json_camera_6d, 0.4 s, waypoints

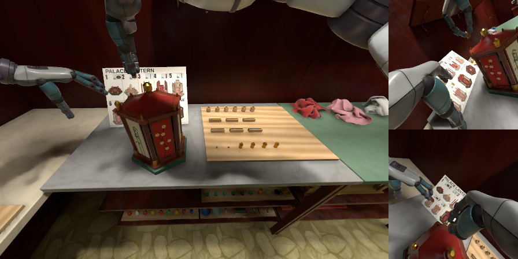R -194 -192 403, -1 79 62, -37 -57 73, 4, tips 22 46 153, 34 70 154, 8 71 154. L -408 -104 492, 23 57 79, -65 70 -31, 119, tips 22 14 152, 30 -130 154, 6 -130 154. Base. Head -1 39. Camera 433, 0 -78 -63
{"right": {"position": [-0.194, -0.192, 0.403], "rotation": [-0.929, 0.223, -0.295, -0.369, -0.574, 0.731], "gripper": 0.004, "thumb": [0.022, 0.046, 0.153], "index": [0.034, 0.070, 0.154], "middle": [0.008, 0.071, 0.154]}, "left": {"position": [-0.408, -0.104, 0.492], "rotation": [0.724, 0.438, -0.532, -0.648, 0.696, -0.309], "gripper": 0.119, "thumb": [0.022, 0.014, 0.152], "index": [0.030, -0.130, 0.154], "middle": [0.006, -0.130, 0.154]}, "base": [0.000, 0.000, 0.000], "head": [-0.024, 0.676]}

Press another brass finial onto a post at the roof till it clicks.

{"right": {"position": [-0.225, -0.160, 0.433], "rotation": [-0.929, 0.221, -0.297, -0.370, -0.582, 0.725], "gripper": 0.000, "thumb": [0.024, 0.061, 0.148], "index": [0.033, 0.064, 0.152], "middle": [0.008, 0.063, 0.151]}, "left": {"position": [-0.408, -0.105, 0.492], "rotation": [0.725, 0.437, -0.532, -0.647, 0.696, -0.310], "gripper": 0.119, "thumb": [0.022, 0.014, 0.152], "index": [0.030, -0.130, 0.154], "middle": [0.006, -0.130, 0.154]}, "base": [0.000, 0.000, -0.001], "head": [-0.024, 0.676]}
